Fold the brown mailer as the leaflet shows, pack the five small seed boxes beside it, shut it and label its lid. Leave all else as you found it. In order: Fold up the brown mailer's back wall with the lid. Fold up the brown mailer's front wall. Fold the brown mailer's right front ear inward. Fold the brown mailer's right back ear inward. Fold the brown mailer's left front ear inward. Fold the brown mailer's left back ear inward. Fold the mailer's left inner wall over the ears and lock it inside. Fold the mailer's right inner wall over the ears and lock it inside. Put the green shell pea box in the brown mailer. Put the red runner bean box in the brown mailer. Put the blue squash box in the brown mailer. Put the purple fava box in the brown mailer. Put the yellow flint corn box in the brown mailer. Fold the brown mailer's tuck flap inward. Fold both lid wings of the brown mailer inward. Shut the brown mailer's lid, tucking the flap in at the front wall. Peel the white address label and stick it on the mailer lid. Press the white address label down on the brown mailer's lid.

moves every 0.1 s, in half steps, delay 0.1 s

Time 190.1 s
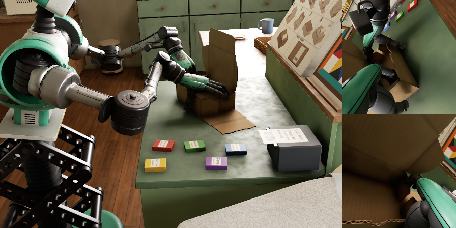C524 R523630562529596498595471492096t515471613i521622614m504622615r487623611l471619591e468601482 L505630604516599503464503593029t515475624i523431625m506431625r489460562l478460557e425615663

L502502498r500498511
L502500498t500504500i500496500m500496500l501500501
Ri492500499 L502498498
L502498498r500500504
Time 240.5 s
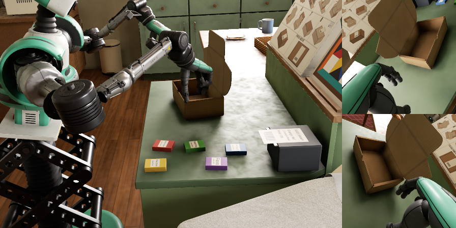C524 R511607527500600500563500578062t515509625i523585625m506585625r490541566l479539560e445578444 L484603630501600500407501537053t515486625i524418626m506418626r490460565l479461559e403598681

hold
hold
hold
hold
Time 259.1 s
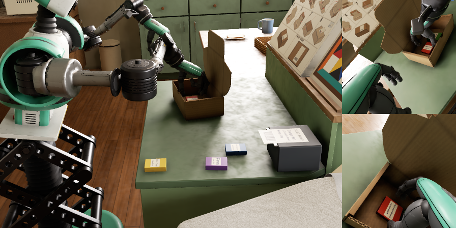C524 R512624582501600500598499520052t515513625i524580625m506580625r490540564l478539558e473582492 L482602632500600500405500532057t515489625i524417626m506417625r490460566l479461560e399596682

R507434448500496502500e492468455
R511464415500494502500t500498500i500502500m500502500e482488421
R514486395500494500500t500497500i500502500m500502500e472502404
R514498389500494500500i500502500m500502500e464506403
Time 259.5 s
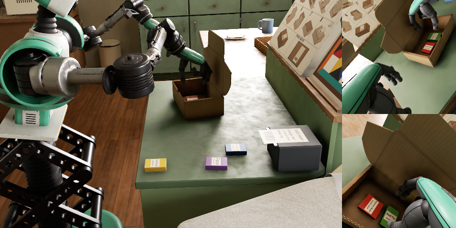C524 R513612570500600500597500522055t515512625i524582625m507582625r490540566l478539560e472576483 L482602632500600500405500532057t515489625i524417626m506417625r490460566l479461560e400596682

R514500391500494500500t500497500i500503500m500503500e456506404
R514498391500492500500e449506409
R516500391500486500500t500497500i500503500m500503500e443506414
R520500394500480500500t500497500
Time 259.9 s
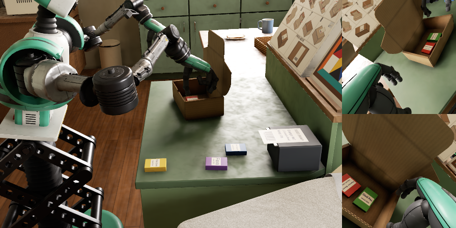C524 R516612547500600500596499528062t515509625i524585625m507585625r490540566l478539560e463577463 L482602632500600500405500532057t515489625i524417626m506417625r490460566l479461560e400596682

R525498402500472500500t500497500i500503500m500503500
R527500415498466500500t500497500
R528500427500464500500i500502500m500502500
R526500437500462500500t500498500i500502500m500502500
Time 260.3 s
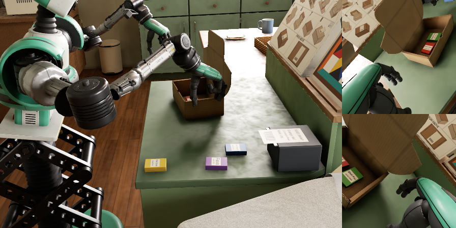C524 R521613528500600500588500548068t515505625i524588625m507588625r490540566l478539560e451579449 L482602632500600500405500532057t515489625i524417626m506417625r490460566l479461560e399596682

R523500445500462500500
R523502450498462500500
R520504454498464500500
R520504458500464498500
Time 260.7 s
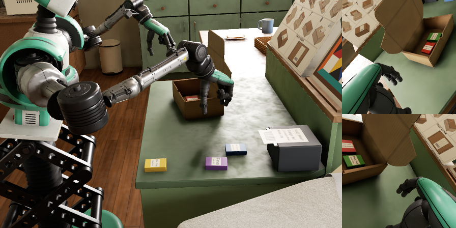C524 R526613516500600500572501570071t515504625i524590625m507590625r490540566l478539560e447580445 L482602632500600500405500532057t515489625i524417626m506417625r490460566l479461560e399596682

R517506462500462498500
R516506466500462500500
R516506468500462500500e518498514
R516506470500462500500
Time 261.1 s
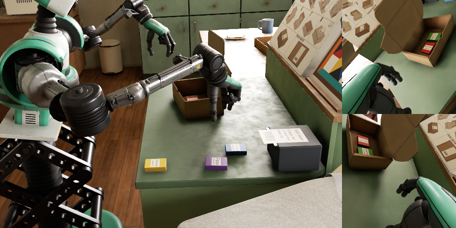C524 R530614509500600500550500587071t515504625i524590625m507590625r490540566l478539560e448581446 L482602632500600500405500532057t515489625i524417626m506417625r490460566l479461560e399596682

R516506468498464500500
R516508468498464500500
R516510466500462500500
R519514462500464500500
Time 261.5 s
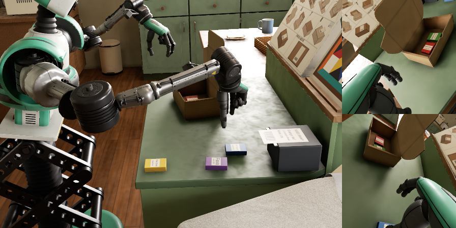C524 R533616502500600500525500597071t515504625i524590625m507590625r490540566l478539560e452582450 L482602632500600500405500532057t515489625i524417626m506417625r490460566l479461560e400596682

R525528449498470500500
R526538441498478500500
R516530458500488500500
hold
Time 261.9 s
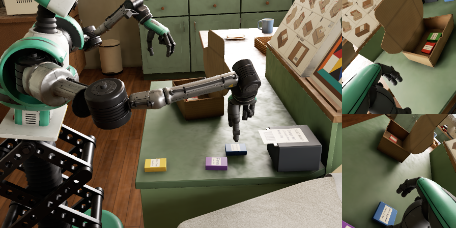C524 R538622492499600500505500600071t515504625i524590625m507590625r490540566l478539560e459583457 L482602632500600500405500532057t515489625i524417626m506417625r490460566l479461560e400596682

hold
R500496500498500498500
R500498500
hold
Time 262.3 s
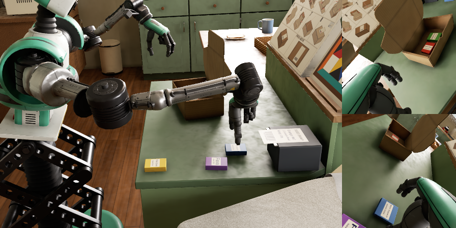C524 R538622491500600500504500600071t515504625i524590625m507590625r490540566l478539560e459583458 L482602632500600500405500532057t515489625i524417626m506417625r490460566l479461560e400596682

R500504500t500501500i500499500m500499500
R500520500t500504500i500497500m500498500
R500538502500498500500t500501500
R500544502t500501500
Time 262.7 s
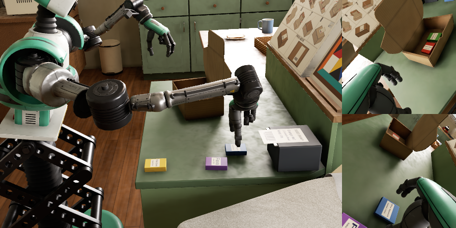C524 R538625491500600500504500600068t515506625i524588625m507589625r490540566l478539560e459584458 L482602632500600500405500532057t515489625i524417626m506417625r490460566l479461560e400596682

R500540502t500506500i500496500m500496500r500500499l501501499
R500532500t500503500i500497500r500500501l501500500
R498526500t500504500i500497500r500500499
R498514500t500499500i500500501r500500501
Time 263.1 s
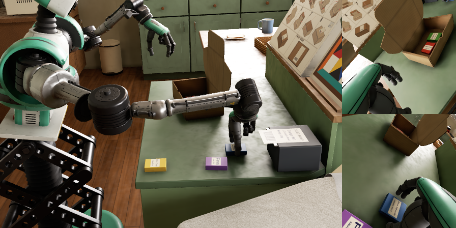C524 R539633491500600500504500600060t515509625i524584625m507585625r490540566l479539559e459587459 L482602632500600500405500532057t515489625i524417626m506417625r490460566l479461560e400596682

R500506500t500499500i500501500
hold
Rt500502500i500499500m500497500
Rt500508500i500493500m500492500
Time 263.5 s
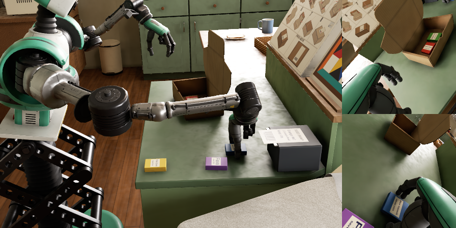C524 R539634491500600500504500600061t515509625i524585625m507584625r490540566l479539560e459588459 L482602632500600500405500532057t515489625i524417626m506417625r490460566l479461560e400596682

Rt500511500i500488500m500488500
Rt500511500i500488500m500488500
Rt500505500i500495500m500495500
Rt500502499i500499499m500499499
